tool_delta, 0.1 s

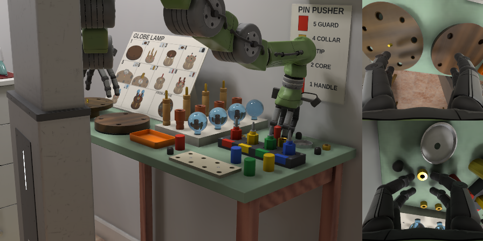R 304 428 1480, -13 99 7, -47 0 -88, 31, tips 18 -23 146, 18 23 147, -18 23 146, -18 -24 147. L -283 339 1710, 0 100 0, 77 0 -64, 126, tips 18 74 147, 18 -74 147, -18 -74 147, -18 74 147. Base. Camera 448, 0 25 97, 100 0 0

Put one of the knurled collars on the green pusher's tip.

R500500503500500500487t500508500i500491500m500492500r500509500 L500500500
